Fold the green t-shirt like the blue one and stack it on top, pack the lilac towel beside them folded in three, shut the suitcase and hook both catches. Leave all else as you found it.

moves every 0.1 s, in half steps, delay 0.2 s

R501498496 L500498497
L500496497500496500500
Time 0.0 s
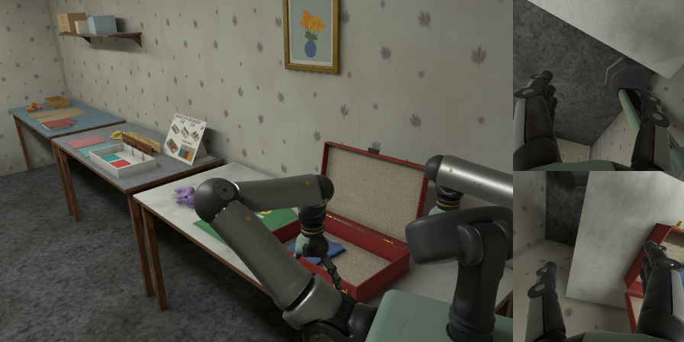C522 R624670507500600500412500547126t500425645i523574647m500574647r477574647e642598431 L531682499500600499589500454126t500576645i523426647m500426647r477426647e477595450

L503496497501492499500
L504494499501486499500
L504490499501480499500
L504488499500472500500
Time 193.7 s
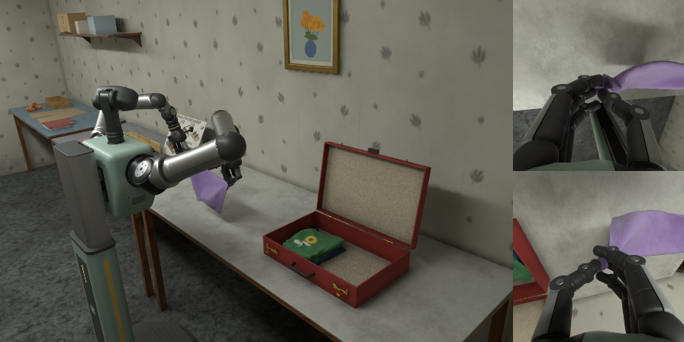C522 R463670665496596529432476570001t500495643i523502645m500513649r477502645e473605570 L398670744528596493560477424001t500508643i523498645m500489648r477498644e305603767

R481488485501500501500 L471488478499498499500m500510496
R487490490 L480492486499498499500
R493494493 L489496492
hold
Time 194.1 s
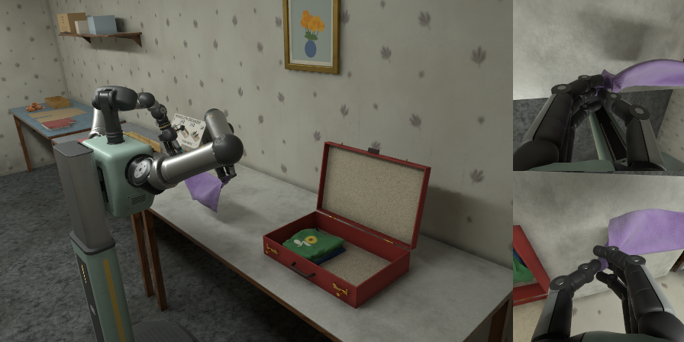C522 R459667662495595530432475569001t500495643i523502645m500513649r477502645e472605567 L391667739529595492561475425001t500507643i523498645m500489648r477499644e300604766

hold
hold
L499498499
hold
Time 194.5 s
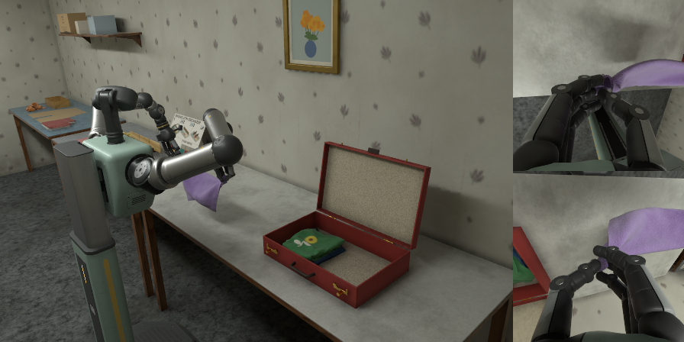C522 R458666661495595530432475569001t500495643i523502645m500513649r477502645e472605566 L390666738530595492561475425001t500507643i523498645m500489648r477499644e298605766

hold
R500500497
hold
hold
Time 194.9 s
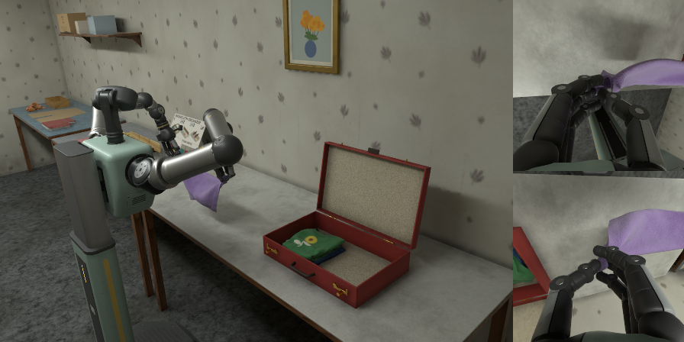C522 R458666661495595530432475569001t500495643i523502645m500513649r477502645e472605566 L390666738530595492561475425001t500507643i523498645m500489648r477499644e298605766

hold
hold
hold
hold
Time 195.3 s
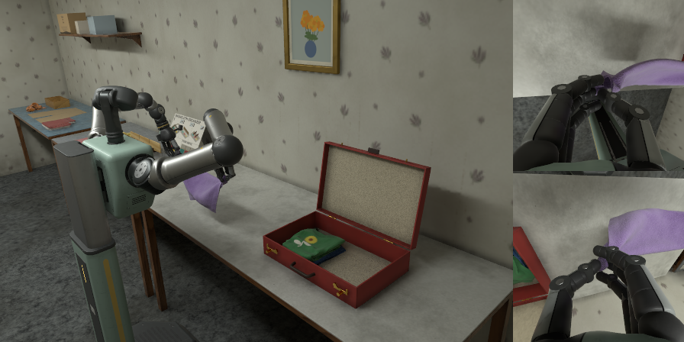C522 R458667661495595530432475569001t500495643i523502645m500513649r477502645e472606566 L390666738530595492561475425001t500507643i523498645m500489648r477499644e298605766

hold
hold
hold
hold
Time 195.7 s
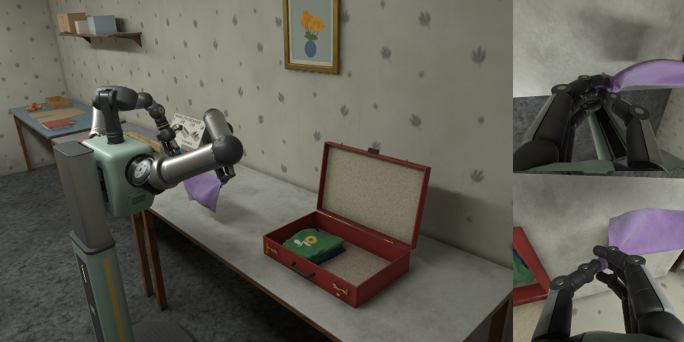C522 R458667661495595530432475569001t500495643i523502645m500513649r477502645e472606566 L390666738530595492561475425001t500507643i523498645m500489648r477499644e298605766

hold
hold
R499500499 L499500499
R501506501 L501506501e503496500
